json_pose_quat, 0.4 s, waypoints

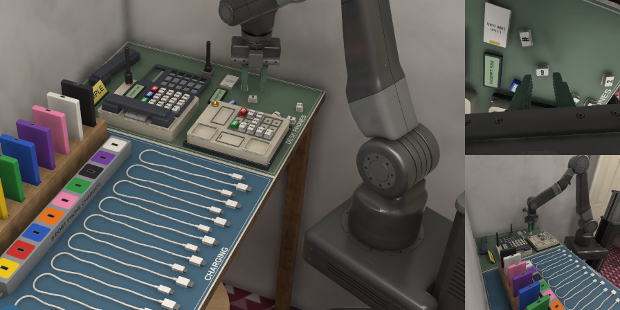R 504 -76 43, -1 1 -100, -73 -69 0, 29. Base. Camera -466 1027 1013, 53 -57 -63, -71 -70 3
{"arm": {"position": [0.504, -0.076, 0.043], "rotation": [0.001, -0.918, 0.396, 0.004], "gripper": 0.029}, "base": [0.000, 0.000, 0.000]}

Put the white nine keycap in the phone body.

{"arm": {"position": [0.506, -0.078, 0.018], "rotation": [-0.001, -0.913, 0.407, -0.002]}}
